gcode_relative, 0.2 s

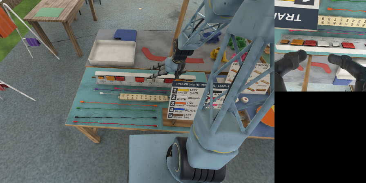R 583 -34 1242, 24 -2 -97, 7 100 0, 45, tips 0 -42 168, 30 125 157, 0 26 160, -30 125 157. Base. Head -2 57. Camera 10 202 1909, 55 -2 -83, -3 -100 0

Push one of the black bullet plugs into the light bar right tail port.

G91 G1 X-3.6 Y34.1 Z-10.0 A-0.2 B-1.0 C-0.2 S32.4
M100 (thumb) 0.0 6.3 -4.1
M100 (middle) 0.0 -2.2 0.1
